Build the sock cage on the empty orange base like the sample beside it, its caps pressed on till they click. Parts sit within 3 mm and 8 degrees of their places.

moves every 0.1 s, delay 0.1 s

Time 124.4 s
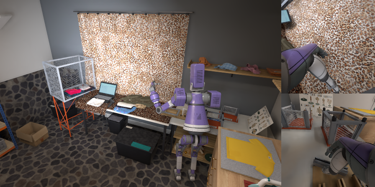C526 R705827766535590526560500420037t515521624i524572625m507573626r490540566e721744742 L563724798577502564564500423096t515512623i521394624m504394625r487393622e568776701

R500512500
R500507500500500500500
hold
hold
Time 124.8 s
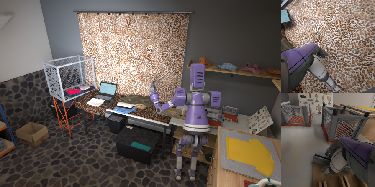C526 R705832766535590526560500420037t515521624i524572625m507573626r490540566e720746741 L563724798577502564564500423096t515512623i521394624m504394625r487393622e568776701

hold
Rt500505500i500495500m500494500
hold
Ri499495500m500494499
Rt500504500i499495500m500494499
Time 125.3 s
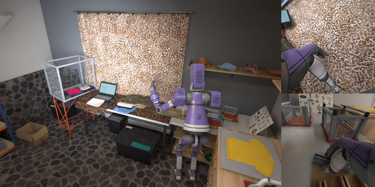C526 R705831766535590526560500420028t515525624i524568625m507567626r490540566e720746741 L563724798577502564564500423096t515512623i521394624m504394625r487393622e568776701

Ri500495500m500495500
Rt500504500i500495500m500496500
Rt500504500i500495500m500495500
Rt500499500i500494500m499500500
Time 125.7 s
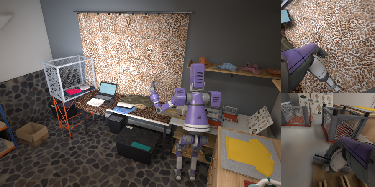C526 R705831766535590526560500420020t515528624i524562626m507562625r490540566e720746741 L563724798577502564564500423096t515512623i521394624m504394625r487393622e568776701

Rt500506499i500497499m499498499
R500501500t501516496i499494498m499494497r500500498
Rt502525492i498491496m500490495r500500497
Rt503524491i498489495m500489495r500500497
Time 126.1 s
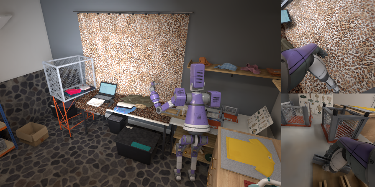C526 R705832766535590527560500420017t515529624i524561626m506561625r490540565e720746741 L563724798577502564564500423096t515512623i521394624m504394625r487393622e568776701

Rt503525491i498487495m500488495r500500497
Rr500500497
R500499500t502524492r500500497
R500498500r500500497
R500493500
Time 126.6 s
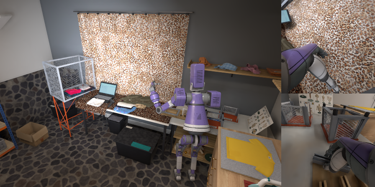C526 R705831766535590526560500420016t515529624i524561625m507561625r490540560e720746741 L563724798577502564564500423096t515512623i521394624m504394625r487393622e568776701

R500487500r500501498
R500481500499501502500
R500475500497503505500
R501471502492507511500t503524491i497488496r500501499
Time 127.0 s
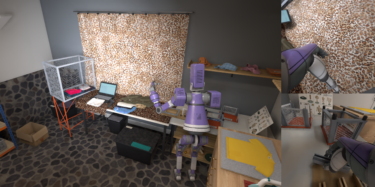C526 R705825766533591525559501419016t515529624i524560625m507561625r490541557e724741742 L563724798577502564564500423096t515512623i521394624m504394625r487393622e568776701

R503468502487512520500
R503466502484517527500
R502467502484519532500m498487495r500501499
R501470501486519534500
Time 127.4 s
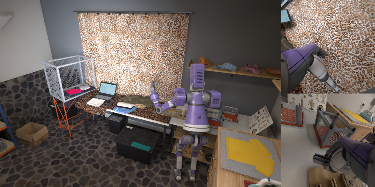C526 R705811766505600502542500409016t515530624i523561625m507561625r490542557e739735740 L563724798577502564564500423096t515512623i521394624m504394625r487393622e568776701

R501473500489519535500
R500486498492518536500
R499506497494518537500
R499524497496518536500
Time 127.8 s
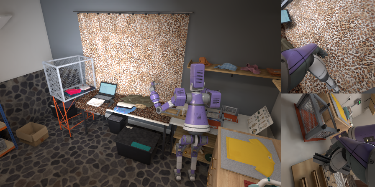C526 R703802765452587493515501401016t516530624i523561626m506561625r490543556e753739731 L563724798577502564564500423096t515512623i521394624m504394625r487393622e568776701

R501534498499519536500
R502537498502517532500
R503535497503514526500
R501529497502509517500
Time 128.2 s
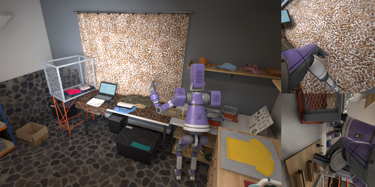C526 R702815765416553510488500401016t516530624i523561626m506561625r490543556e754755721 L563724798577502564564500423096t515512623i521394624m504394625r487393622e568776701

R500521499501504507500
R499513500501501502500t501524492m500488495
hold
R500502499
